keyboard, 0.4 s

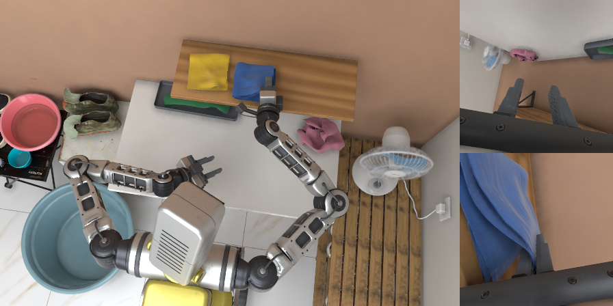R 102 1163 653, 7 27 96, -7 -96 28, 3. L -80 1334 426, 73 50 47, -53 -3 85, 40. Base. Camera 2320, -2 94 33, 100 2 0

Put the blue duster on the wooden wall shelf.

R> d1 f11 s9 i2 j2
